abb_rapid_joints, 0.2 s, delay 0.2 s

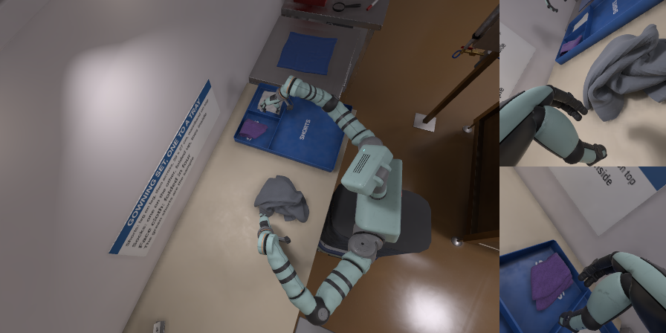R joints 91 68 -21 83 111 -124 64, 641 -328 193, 0 0 -100, 100 9 0, 49, tips 12 9 104, 18 70 105, 3 71 105. L joints 92 87 -48 106 138 -83 8, 540 227 118, 0 0 -100, -49 87 0, 47, tips 13 -9 104, 18 -69 105, 4 -70 105. Torso joints 100. Base. Camera 466 385 1213, 18 -35 -92, -96 -25 -10
T_ROB_R: MoveAbsJ [90.6,67.7,-20.5,83.4,110.5,-124.3,64.1], vmax, fine, tool0;
T_ROB_R: g_MoveTo 49.1;
T_ROB_R: Set_thumb [12.2,8.7,104.4];
T_ROB_R: Set_index [17.6,70.1,105.4];
T_ROB_R: Set_middle [3.4,70.6,105.4];
T_ROB_L: MoveAbsJ [92.4,86.7,-48.1,105.6,138.4,-83.5,8.0], vmax, fine, tool0;
T_ROB_L: g_MoveTo 47.5;
T_ROB_L: Set_thumb [12.8,-9.4,104.2];
T_ROB_L: Set_index [17.5,-69.4,105.3];
T_ROB_L: Set_middle [3.7,-69.5,105.3];
Set_torso [100.3];
Set_base [0.0,0.0,0.0];

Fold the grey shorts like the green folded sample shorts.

T_ROB_R: MoveAbsJ [90.6,67.8,-20.5,83.4,110.6,-124.4,64.1], vmax, fine, tool0;
T_ROB_R: g_MoveTo 49.4;
T_ROB_R: Set_thumb [12.3,9.0,104.4];
T_ROB_R: Set_index [17.9,69.8,105.4];
T_ROB_R: Set_middle [3.4,70.1,105.5];
T_ROB_L: MoveAbsJ [90.4,80.9,-48.5,103.8,136.0,-82.1,3.2], vmax, fine, tool0;
T_ROB_L: g_MoveTo 49.5;
T_ROB_L: Set_thumb [12.8,-8.9,104.2];
T_ROB_L: Set_index [17.5,-70.1,105.3];
T_ROB_L: Set_middle [3.7,-70.6,105.3];
Set_base [0.0,-0.2,0.0];
